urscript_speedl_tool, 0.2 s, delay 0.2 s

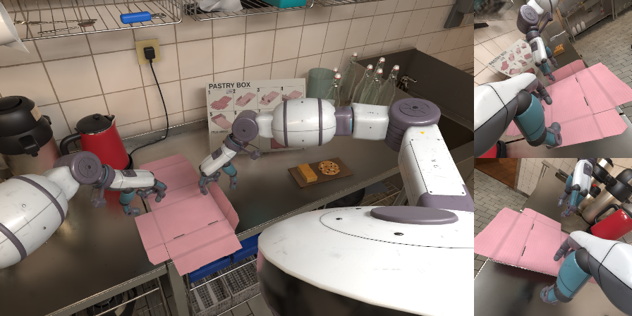R -42 735 711, 9 100 2, -97 10 -22, 49, tips 22 11 153, 21 106 155, 8 54 93. L -252 702 598, 7 100 6, -76 9 -64, 31, tips 22 -23 141, 23 -94 145, 8 -54 92. Base. Camera 1700, 2 64 76, 100 -3 0

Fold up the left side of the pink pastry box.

speedl(in_tool([-0.002, 0.003, 0.042, 0.00, 0.00, 0.00]), a=5) # right
rq_move(150) # right
set_thumb([0.000, 0.000, 0.000]) # right
set_index([0.000, 0.000, 0.000]) # right
set_middle([0.000, 0.000, 0.000]) # right
speedl(in_tool([-0.008, 0.019, 0.145, 0.02, 0.00, -0.01]), a=5) # left
rq_move(178) # left
set_thumb([0.000, 0.000, 0.000]) # left
set_index([0.000, 0.000, 0.000]) # left
set_middle([0.000, 0.000, 0.000]) # left
set_base([0.000, 0.000, 0.00])
